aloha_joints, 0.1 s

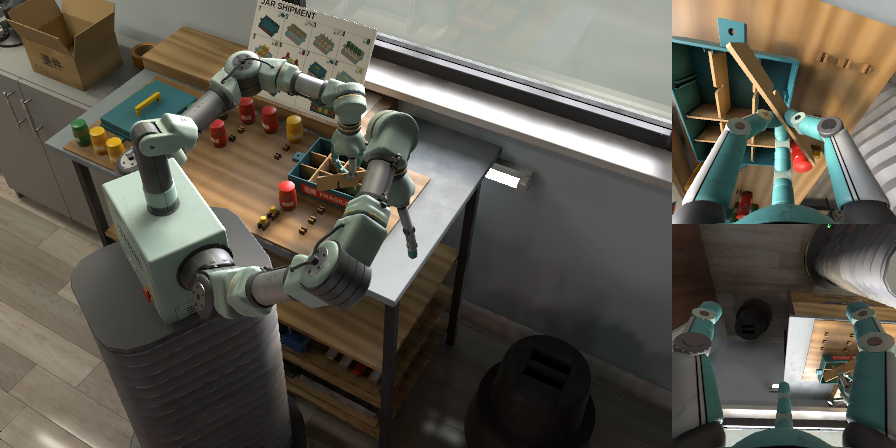R joints -23 132 55 96 -97 134 81, 377 -320 1274, 0 0 -100, 0 100 0, 142, tips 0 -82 147, 71 41 147, -71 41 147. L joints 105 22 -103 82 -105 103 -84, 549 98 1014, -3 -2 -100, -34 -94 3, 0, tips 0 8 146, 5 -5 145, -5 -5 145. Torso joints 357. Base. Camera -235 -1147 2340, 36 60 -72, 85 -53 -2
[1.840, 0.379, -1.793, 1.434, -1.834, 1.793, -1.469, 0.00, 0.000, 0.008, 0.146, 0.005, -0.005, 0.145, -0.005, -0.005, 0.145, -0.396, 2.302, 0.961, 1.676, -1.698, 2.339, 1.409, 1.00, 0.000, -0.082, 0.147, 0.071, 0.041, 0.147, -0.071, 0.041, 0.147, 0.357, 0.000, 0.000, 0.000]

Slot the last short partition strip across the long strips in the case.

[1.817, 0.373, -1.775, 1.323, -1.860, 1.844, -1.259, 0.25, 0.000, -0.021, 0.126, -0.023, 0.015, 0.118, 0.024, 0.016, 0.116, -0.397, 2.301, 0.962, 1.678, -1.698, 2.337, 1.411, 1.00, 0.000, -0.082, 0.147, 0.071, 0.041, 0.147, -0.071, 0.041, 0.147, 0.358, 0.000, 0.000, 0.000]
